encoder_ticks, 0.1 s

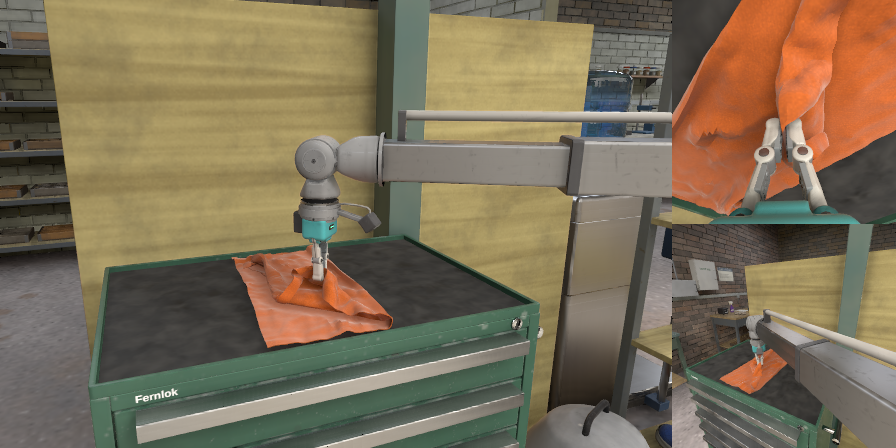R joints -45 242 246 0 -90 12, 740 679 1011, 0 0 -100, -53 85 0, 2. Torso joints 706. Camera 56 1113 1306, 80 -55 -25, -56 -83 0
1541,242,246,2045,1025,2189,2,706

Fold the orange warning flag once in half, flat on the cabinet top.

1541,242,246,2045,1025,2189,0,696
